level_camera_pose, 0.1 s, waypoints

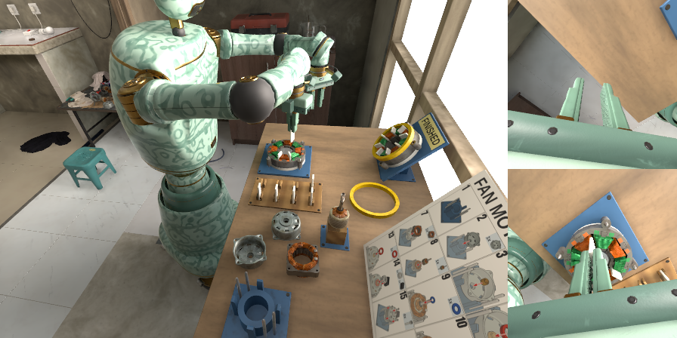R 94 484 777, 0 100 0, 83 0 -56, 4. L 200 492 948, 0 100 0, -92 0 -38, 24. Base. Camera 593, -5 64 76, 100 7 0
R524621444500600500583500444004 L550623487500600500408500462024 B500500500

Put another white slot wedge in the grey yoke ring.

R524621444499600501583501444000 L550623487501600499408501462024
